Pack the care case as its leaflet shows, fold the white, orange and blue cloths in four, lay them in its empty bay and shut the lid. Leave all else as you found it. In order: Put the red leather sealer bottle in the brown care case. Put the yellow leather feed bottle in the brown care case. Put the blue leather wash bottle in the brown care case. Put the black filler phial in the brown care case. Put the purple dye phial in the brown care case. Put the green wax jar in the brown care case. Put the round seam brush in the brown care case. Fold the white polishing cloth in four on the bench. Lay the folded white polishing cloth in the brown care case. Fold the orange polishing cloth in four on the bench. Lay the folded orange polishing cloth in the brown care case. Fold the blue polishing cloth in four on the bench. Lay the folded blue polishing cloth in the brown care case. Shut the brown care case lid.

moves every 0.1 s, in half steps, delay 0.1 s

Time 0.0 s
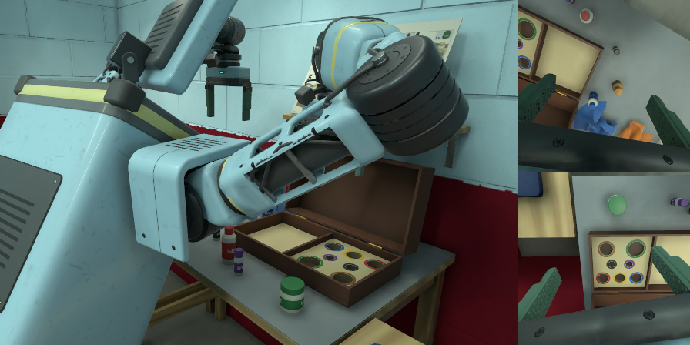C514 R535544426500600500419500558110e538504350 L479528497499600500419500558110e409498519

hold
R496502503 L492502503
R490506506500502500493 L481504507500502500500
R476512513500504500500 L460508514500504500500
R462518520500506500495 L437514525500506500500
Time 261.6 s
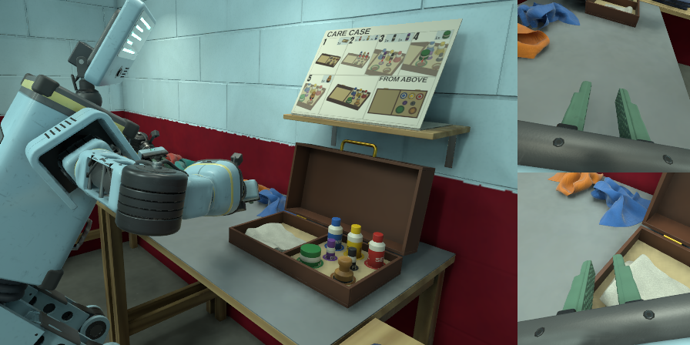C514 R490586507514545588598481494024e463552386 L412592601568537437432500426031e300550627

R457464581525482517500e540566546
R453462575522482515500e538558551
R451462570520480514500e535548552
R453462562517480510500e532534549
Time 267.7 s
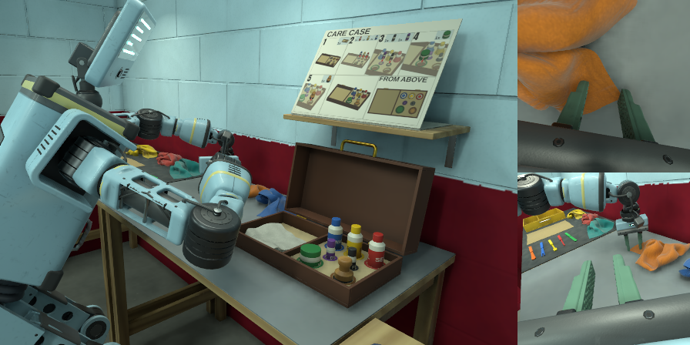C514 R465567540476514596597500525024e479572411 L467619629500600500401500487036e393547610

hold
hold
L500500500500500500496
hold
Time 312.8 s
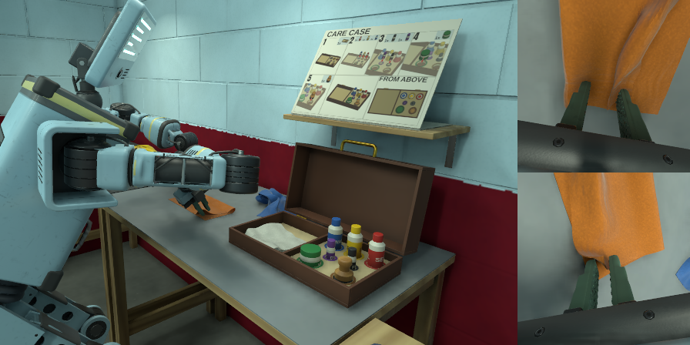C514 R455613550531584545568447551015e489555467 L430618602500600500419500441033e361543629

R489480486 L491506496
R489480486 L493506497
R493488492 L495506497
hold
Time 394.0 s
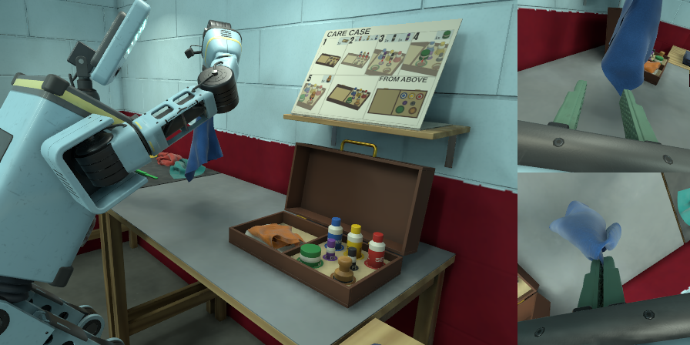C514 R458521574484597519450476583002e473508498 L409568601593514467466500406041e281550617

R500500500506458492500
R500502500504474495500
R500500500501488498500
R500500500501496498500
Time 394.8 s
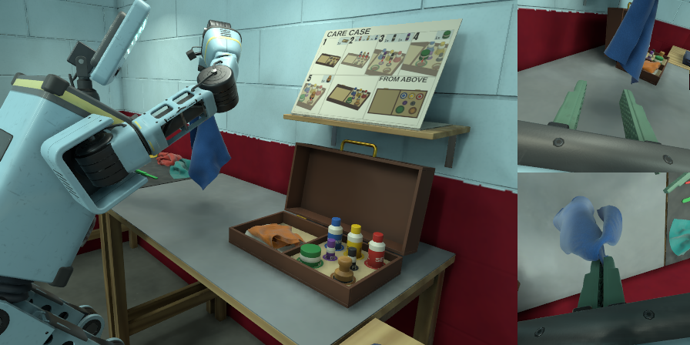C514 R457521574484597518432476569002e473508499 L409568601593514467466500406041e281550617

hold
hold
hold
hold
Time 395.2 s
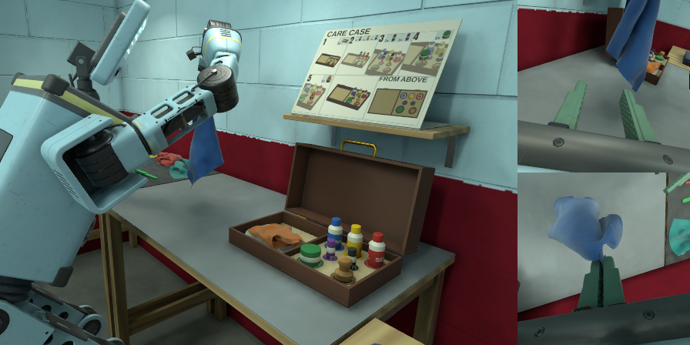C514 R457521574484597518432476569002e473508499 L409568601593514467466500406041e281550617

hold
hold
hold
hold
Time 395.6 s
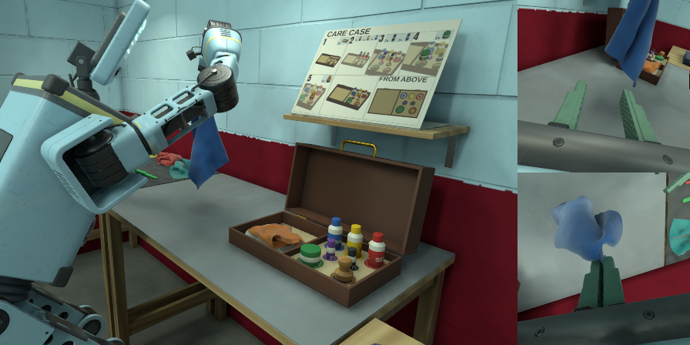C514 R457521574484597518432476569002e473508499 L409568601593514467466500406041e281550617

hold
hold
hold
hold
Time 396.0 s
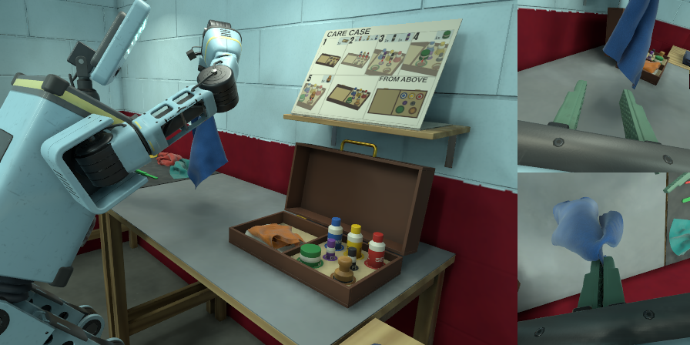C514 R457521574484597518432476569002e473508499 L409568601593514467466500406041e281550617

hold
hold
hold
hold
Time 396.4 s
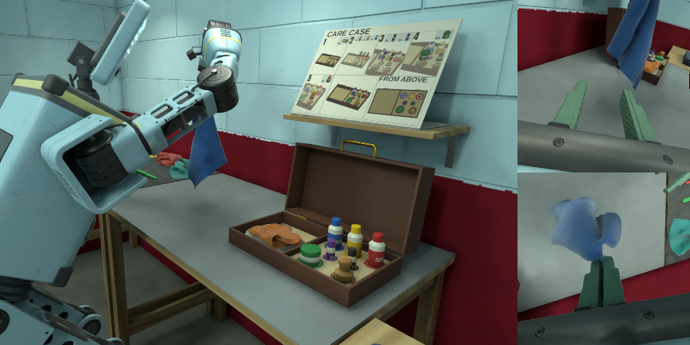C514 R457521574484597518432476569002e473508499 L409568601593514467466500406041e281550617

hold
hold
hold
hold
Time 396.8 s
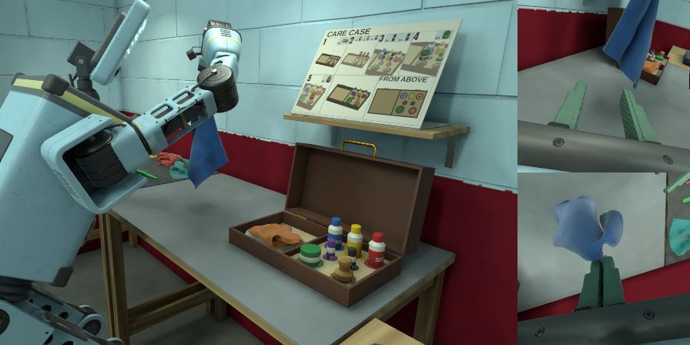C514 R457521574484597518432476569002e473508499 L409568601593514467466500406041e281550617

hold
hold
hold
hold
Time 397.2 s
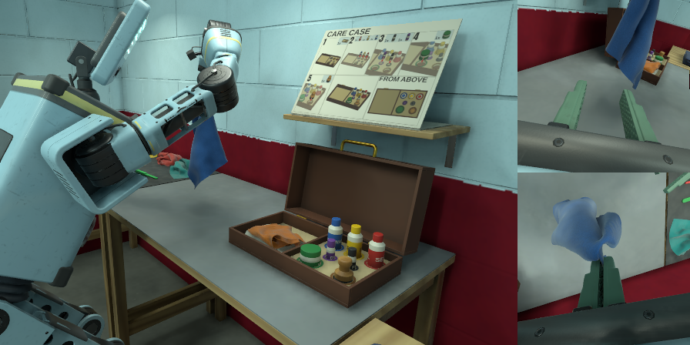C514 R457521574484597518432476569002e473508499 L409568601593514467466500406041e281550617

hold
hold
hold
hold
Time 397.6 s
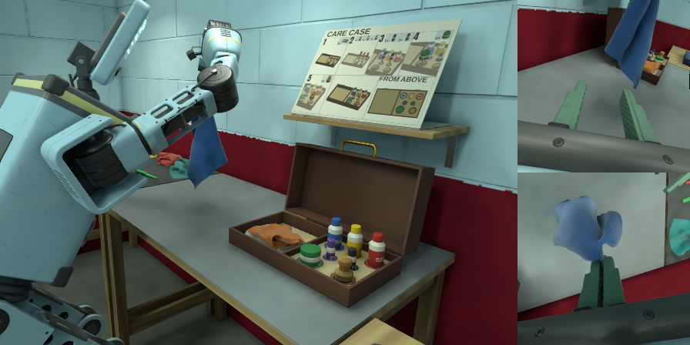C514 R457521574484597518432476569002e473508499 L409568601593514467466500406041e281550617

hold
hold
hold
hold
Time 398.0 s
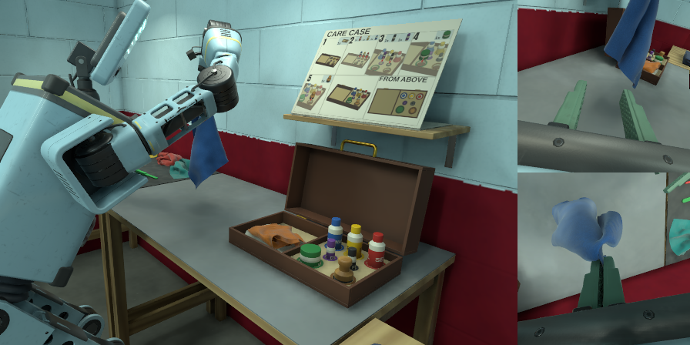C514 R457521574484597518432476569002e473508499 L409568601593514467466500406041e281550617

hold
hold
hold
hold
hold
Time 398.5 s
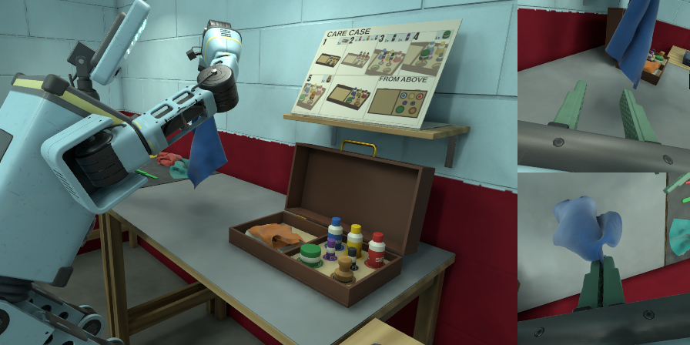C514 R457521574484597518432476569002e473508499 L409568601593514467466500406041e281550617

hold
hold
hold
hold
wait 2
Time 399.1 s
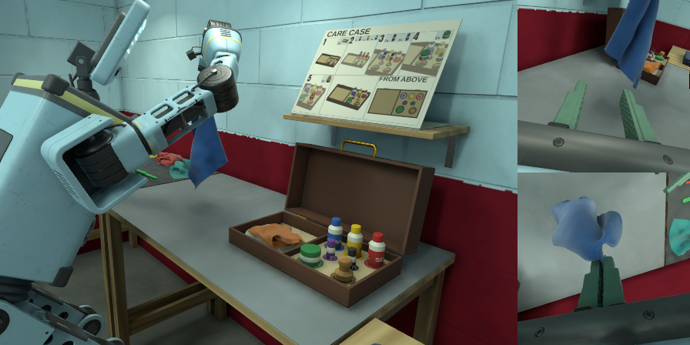C514 R457521574484597518432476569002e473508499 L409568601593514467466500406041e281550617

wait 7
R500500500499502502500 L503500499
R500500500499504502500 L506500496
R500500500499508502500 L510500494
R500500500499512502500 L513502491500498500500
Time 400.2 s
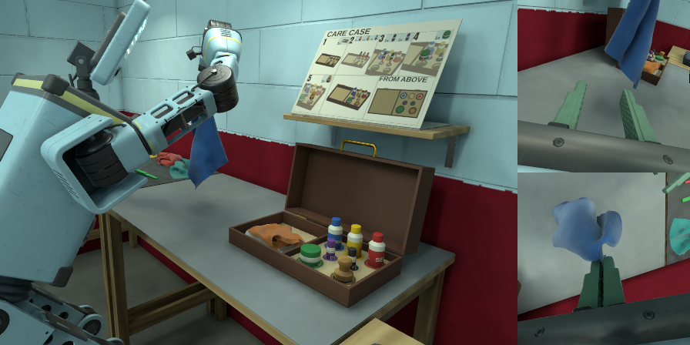C514 R457521574484597518434476571002e473508499 L410568600593514467467500406041e282551618

R501500498496514503500 L517502488
R500500500496514503500 L519500489
R500500500498514504500 L518500491
R500500500498514504500 L518500491500498500500
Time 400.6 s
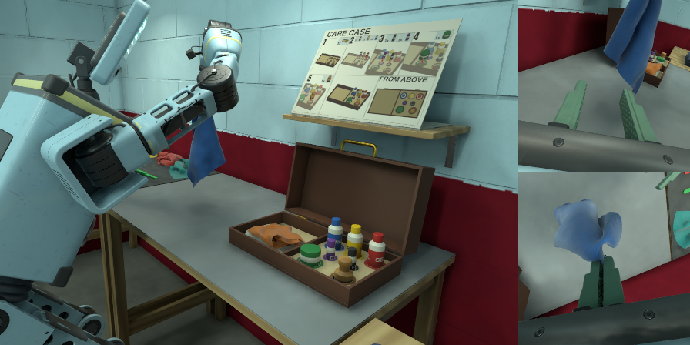C514 R457521574484597518442476578002e473508498 L413568598594514468467500405041e286551620

R500500500496514503500 L518502491
R500500500496516503500 L519502489500498500500
R500500500498516504500 L518502491
R500500500498516504500 L519500489500498500500
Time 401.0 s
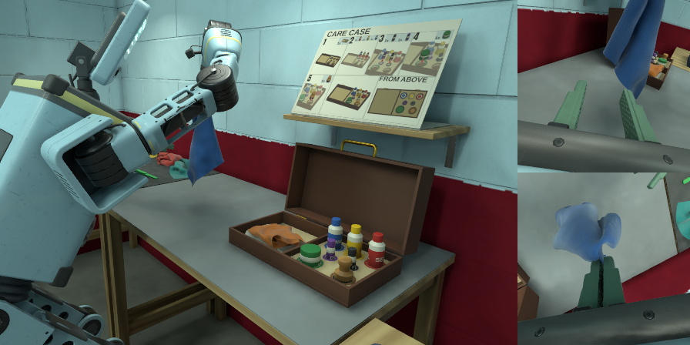C514 R458521574484597518452476584002e473508498 L417569596594514469469500405041e290551622

R500500500498514504500 L519500489
R500500500496514503500 L518500491500498500500
R500500500496516503500 L518502491
R500498500499516502500 L516500490500498500500
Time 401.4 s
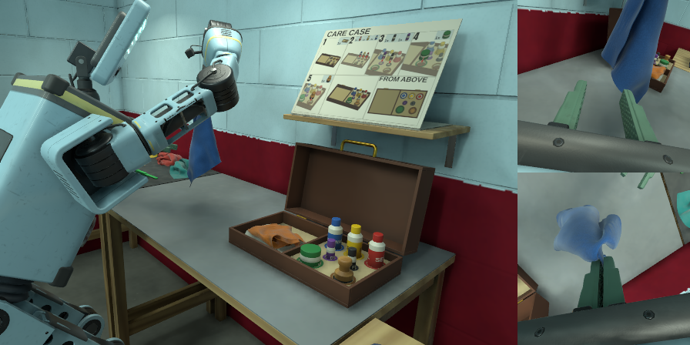C514 R458521574484597518462477590002e473508498 L421569594594514470470500405041e294550624

R500498500499514502500 L518500491
R500500500498514504500 L519500489500498500500
R500500500496516503500 L519502489
R500500500496516503500 L518502491500498500500
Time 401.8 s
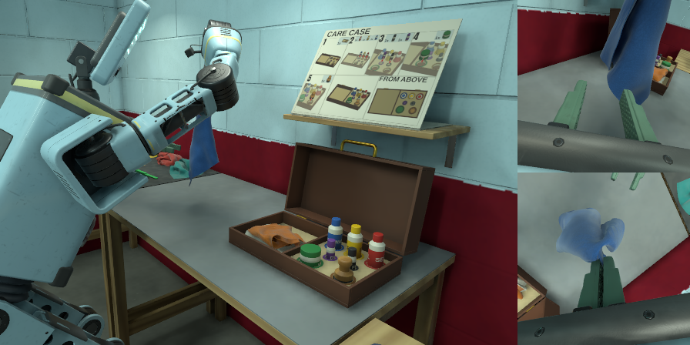C514 R458521574484597519473477593002e473507498 L425569591595514471471500404041e299548626

R498500499498516504500 L518502491
R500500500498514504500 L518500491500498500500
R500500500498514504500 L517500488
R500500500496514503500 L516500490500498500500e520506505
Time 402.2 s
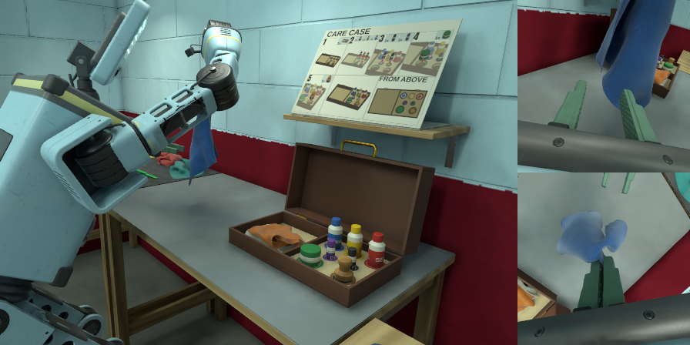C514 R458521574484597519484479596002e473507497 L429569589595514473472500404041e305547627

R500500500497510501500 L512500494e512510503
R499500502499506502500 L506502496e508504502
L504500497e506500501
Le502500501
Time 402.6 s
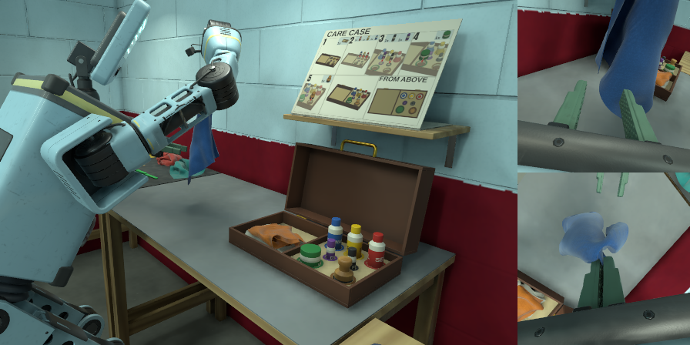C514 R457521574484597519491480597002e473507498 L431569588595514473473500404041e307548628

hold
hold
hold
hold
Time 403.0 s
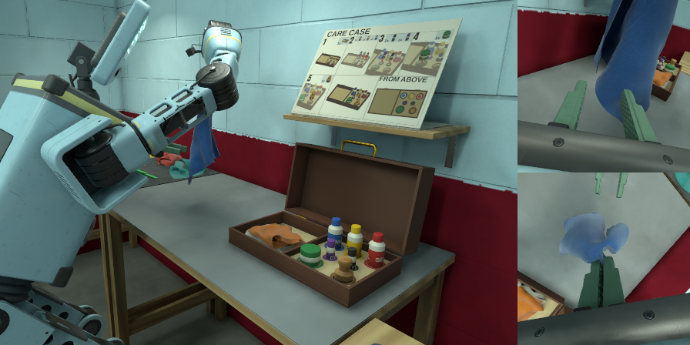C514 R457521574484597519491480597002e473507498 L431569588595514473473500404041e307548628

hold
hold
hold
hold
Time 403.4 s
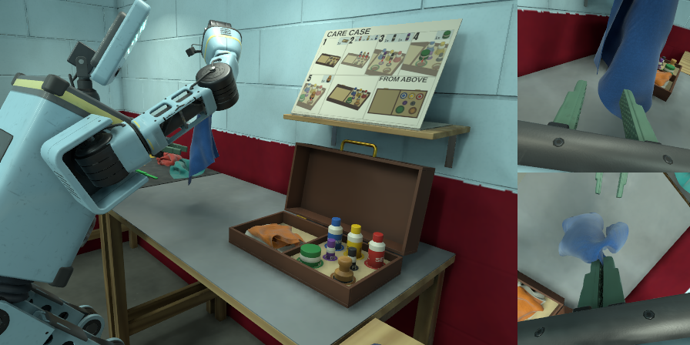C514 R457521574484597519491480597002e473507498 L431569588595514473473500404041e307548628

hold
hold
hold
hold
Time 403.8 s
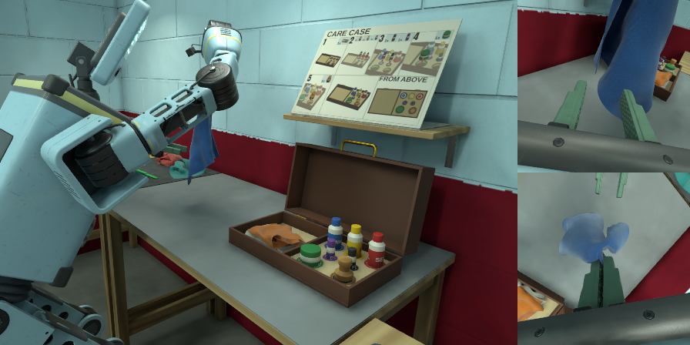C514 R457521574484597519491480597002e473507498 L431569588595514473473500404041e307548628

hold
hold
hold
L504500500500502500497
L511502501
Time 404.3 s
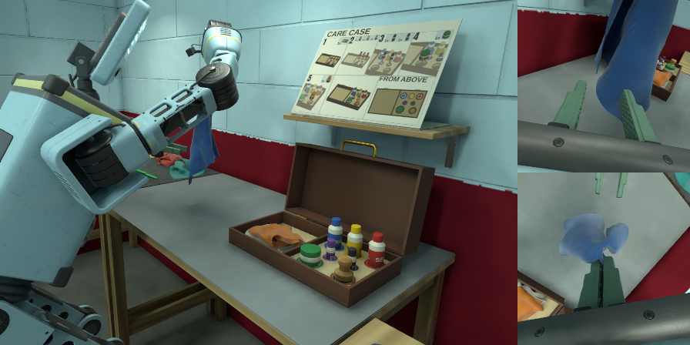C514 R457521574484597519491480597002e473507498 L431569588595514473472500404038e307548628

L521502503500506500496
L529502505500508500491
L535500506500510500500
L535502506500510500496
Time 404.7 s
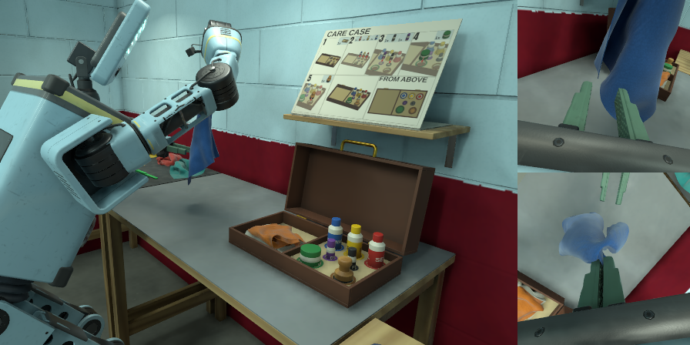C514 R457521574484597519491480597002e473507498 L437570589594514468467500406029e313549629

L535502506500510500500
L531502504500510500500
L523500502500508500500
L514500502
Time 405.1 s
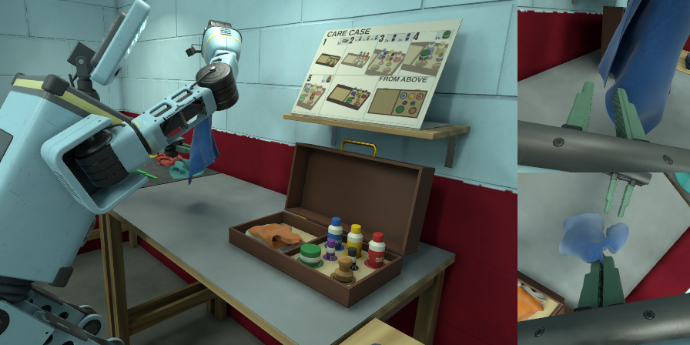C514 R457521574484597519491480597002e473507498 L444570590591514461461500408025e319551630

L506500501
hold
L500500500
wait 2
L503500499
L508502497
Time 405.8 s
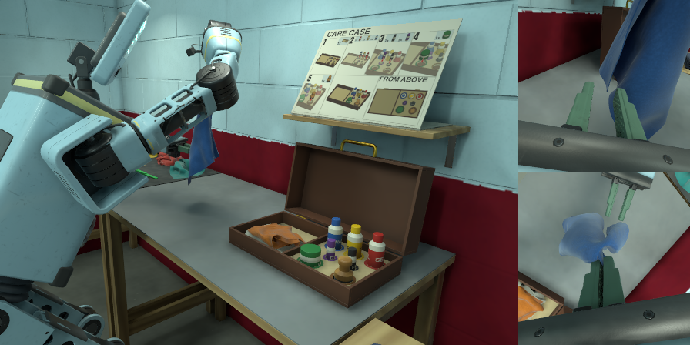C514 R457521574484597519491480597002e473507498 L445570590591514461460500408025e320551630

L514502493
L520504492
L523504489
L525504490
